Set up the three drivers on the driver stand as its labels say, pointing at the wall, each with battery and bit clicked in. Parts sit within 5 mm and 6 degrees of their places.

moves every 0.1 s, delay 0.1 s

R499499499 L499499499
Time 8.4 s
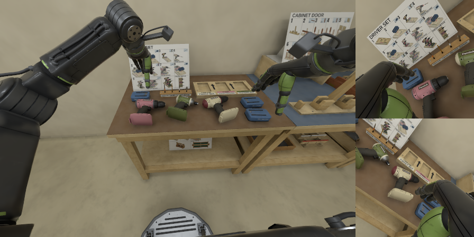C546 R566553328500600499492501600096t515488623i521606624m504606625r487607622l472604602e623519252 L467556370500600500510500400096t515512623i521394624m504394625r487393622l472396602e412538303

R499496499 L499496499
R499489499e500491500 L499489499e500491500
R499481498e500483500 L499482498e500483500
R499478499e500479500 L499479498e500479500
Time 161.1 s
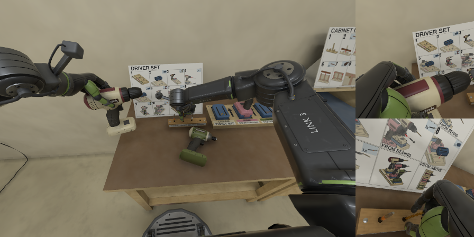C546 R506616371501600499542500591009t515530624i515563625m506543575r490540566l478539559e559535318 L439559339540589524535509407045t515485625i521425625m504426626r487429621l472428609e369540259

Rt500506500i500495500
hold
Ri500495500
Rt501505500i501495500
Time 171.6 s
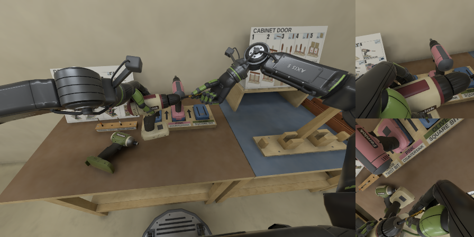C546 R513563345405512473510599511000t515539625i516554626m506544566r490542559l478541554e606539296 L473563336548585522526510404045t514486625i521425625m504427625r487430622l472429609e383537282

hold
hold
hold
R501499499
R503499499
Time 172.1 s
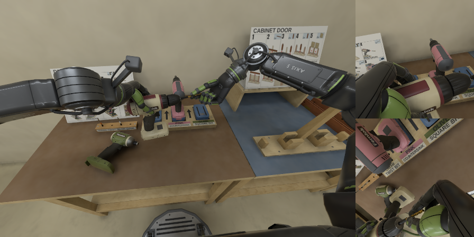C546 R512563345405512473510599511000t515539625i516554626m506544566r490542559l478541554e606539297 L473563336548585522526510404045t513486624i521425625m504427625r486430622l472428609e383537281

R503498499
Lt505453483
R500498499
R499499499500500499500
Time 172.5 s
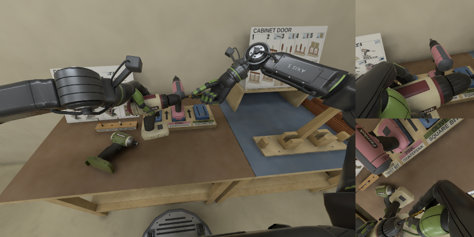C546 R513563345405512473510599511000t515539625i516554626m506544566r490542559l478541554e606539296 L473563336548585522526510404045t514486624i521425625m505427625r487430622l472428609e383537282

R497499498
R497499497
hold
R499498498
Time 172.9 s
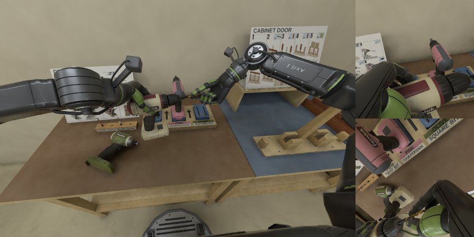C546 R512563345405513473511599511000t515539625i516554626m506544566r490542559l478541554e606539297 L473563336548585522526510404045t514486625i521425625m505427625r487430622l472428609e383537281

hold
hold
R501499499
R502499499 Lt506453483m500513496
R502498499
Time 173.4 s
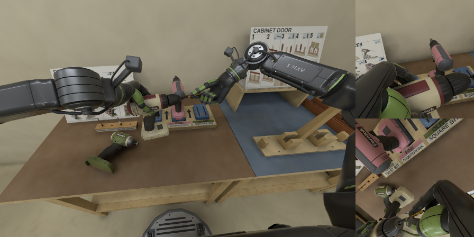C546 R512563345405513473511599511000t515539625i516554626m506544566r490542559l478541554e606539297 L473563336548585522526510404045t514486625i521425625m505427625r487430622l472428609e383537281

R502498499
R501498498
R499498498
R497498498
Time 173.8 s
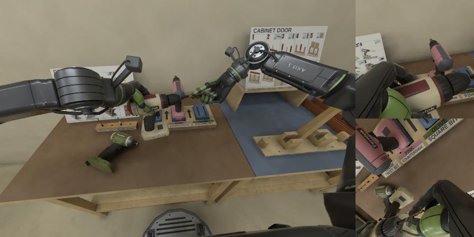C546 R513563345405513473511599511000t515539625i516554626m506544566r490542559l478541554e606539296 L473563336548585522526510404045t515486625i521425626m504427625r487430622l472429609e383537282

R496499498
Rt502508498
hold
R500499498
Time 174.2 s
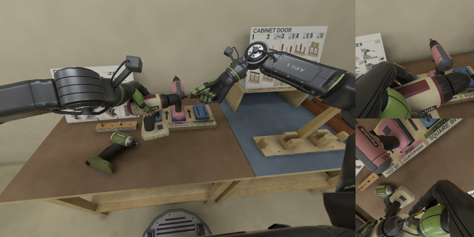C546 R512563345405513473511599511000t515539625i516554626m506544566r490542559l478541554e606539297 L473563336548585522526510404045t515486625i521425626m504427625r487430622l472429609e383537282

hold
hold
hold
R498498498
R496499497
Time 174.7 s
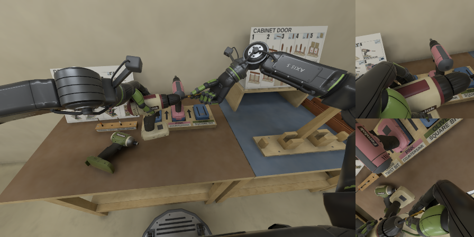C546 R512563345405513473511599511000t516539625i516554626m506544566r490542559l478541554e606539297 L473563336548585522526510404045t515486625i521425626m504427625r487430622l472429609e383537282

R494499496
R494499497
R495498497
R496498497
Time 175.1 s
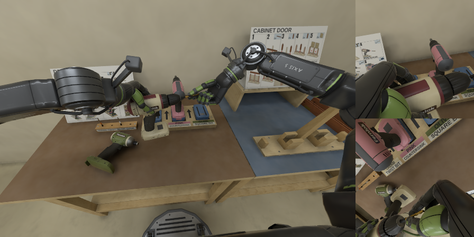C546 R510563344405513473511599511000t516539625i516554626m506544566r490542559l478541554e605539297 L473563336548585522526510404045t515486625i521425626m504427625r487430622l472429609e383537282

R497499498
hold
hold
hold
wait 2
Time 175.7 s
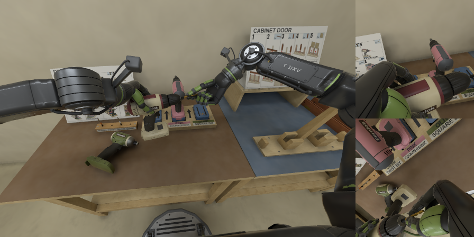C546 R509563344405513473511599511000t516539625i516554626m506544566r490542559l478541554e605539298 L473563336548585522526510404045t515486625i521425626m504427625r487430622l472429609e383537282

R501499498
hold
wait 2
Rt503505499i501497499m500500501
Rt524517494i498523503m500496513r500498504
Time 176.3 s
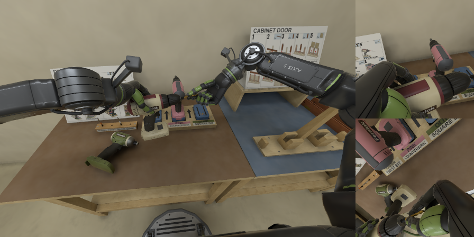C546 R509563344405513473511599511000t516539625i516554626m506544566r490542559l478541554e605539298 L473563336548585522526510404045t515486625i521425626m504427625r487430622l472429609e383537282

Rt541531483i501557495m498518548r499502533l502497512
Rt543542468i508579476m497569556r494538560l495513542
Rt523545459i508566469m497611520r488593542l485553547
Rt501537464i509539473m500592490r492598509l478580521
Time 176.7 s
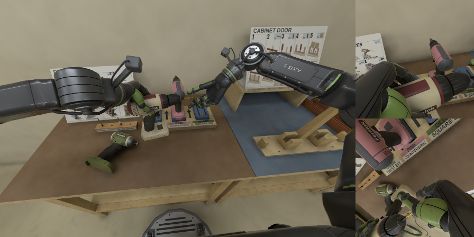C546 R509563344405513473511599511012t561573604i519618619m503581625r487555609l479541582e605539298 L473563336548585522526510404045t515486625i521425626m504427625r487430622l472429609e383537282

Rt493523478i506515486r498565482l485570492
Rt495509491m502512489l493536482
Rt496504496i502503496r501508492l500511491
R498500499501500499500t497502500i500502497m500502498r500505495l501503496
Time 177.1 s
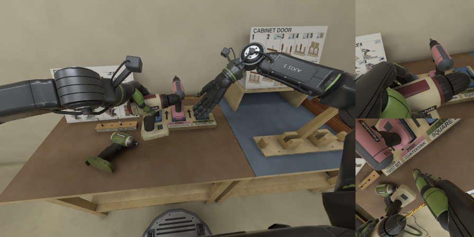C546 R509563344405513473511599511030t558602575i527642599m504652603r482640602l459621588e605539298 L473563336548585522526510404045t515486625i521425626m504427625r487430622l472429609e383537282

R496503500502500495500t497501501i500502497r500504496
R493506500502500491500l501500500
R489509501504501487500t499500500l500499501
R487511501505501485500t500500499l499502497e482482510
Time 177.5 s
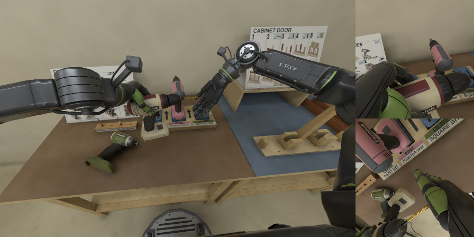C546 R507566344406523473520597513029t555604575i526641600m504654602r482645597l461621588e603537299 L473563336548585522526510404045t515486625i521425626m504427625r487430622l472429609e383537282

R487511501505501484500
R487510500504501485500
R487508499503501489500l500503496
R487505498502500493500
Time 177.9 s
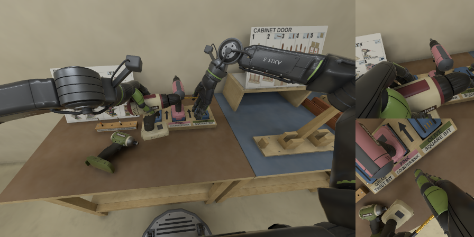C546 R502571346414545477541589519029t555604574i526641600m504654602r482645597l460620589e595530304 L473563336548585522526510404045t515486625i521425626m504427625r487430622l472429609e383537282

R488501496
R491500495
R494499496
R496499497
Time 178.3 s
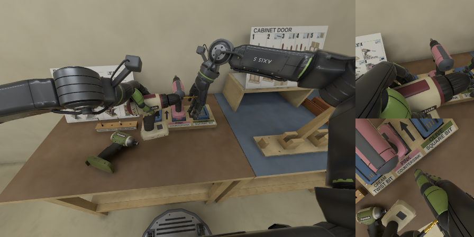C546 R498573345416548477545587520029t555604574i526641600m504654602r482645597l461621588e590528306 L473563336548585522526510404045t515486625i521425626m504427625r487430622l472429609e383537281

hold
hold
hold
R499496498
R499494498
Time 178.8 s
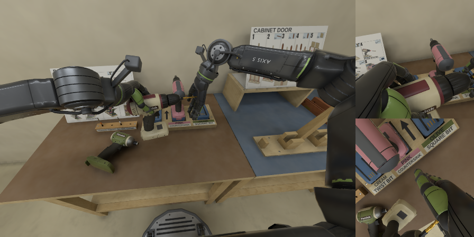C546 R497573345415548477544587520029t555604574i526641600m504654602r482645597l461621588e590528306 L473563336548585522526510404045t514486625i521425626m504427625r487430622l472429609e383537281

R497493497
R496493496
R495494496
R494496495
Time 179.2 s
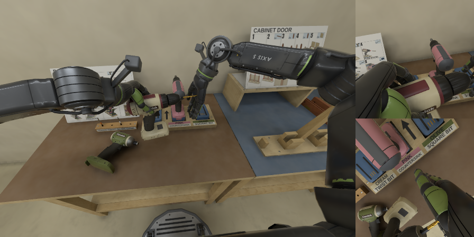C546 R496571344415548477544587520029t555604574i526641600m504654602r482645597l461621588e589527306 L473563336548585522526510404045t514486625i521425626m504427625r486430622l472429609e383537281

hold
Rl500499501
Rl499502497
hold
R497498497
R497498498
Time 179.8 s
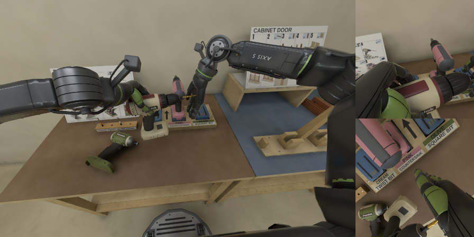C546 R495570344415548477544587520029t555604574i526641600m504654602r482645597l461620588e589527306 L473563336548585522526510404045t513486624i521425625m504427625r486430622l472428609e383537281

R496498498
R495498498
R494497497
R492497495
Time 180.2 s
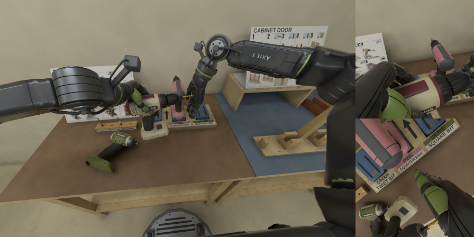C546 R495570344415548477544587520029t555604574i526642600m504654602r482645597l460621588e588527306 L473563336547585522526510404045t513486624i520425625m503427625r486430622l471428609e383537281

R491497493
R492497494
R493498495
hold
